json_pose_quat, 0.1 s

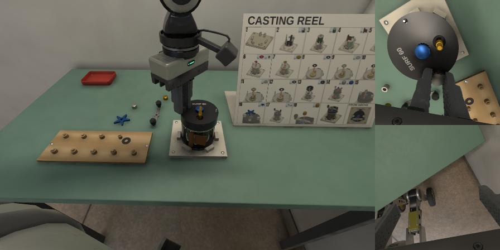R 400 -357 1075, 0 0 -100, 0 -100 0, 110. L 379 148 976, 0 0 -100, -94 35 0, 16. Base. Head 22 45. Camera 115 30 1203, 65 26 -71, 37 -93 0
{"right": {"position": [0.400, -0.357, 1.075], "rotation": [0.000, -1.000, 0.000, 0.000], "gripper": 0.110}, "left": {"position": [0.379, 0.148, 0.976], "rotation": [0.000, 0.571, -0.821, 0.000], "gripper": 0.016}, "base": [0.000, 0.000, 0.000], "head": [0.379, 0.790]}

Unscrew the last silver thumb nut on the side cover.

{"left": {"position": [0.380, 0.148, 0.976], "rotation": [0.000, 0.720, -0.694, 0.000], "gripper": 0.026}}
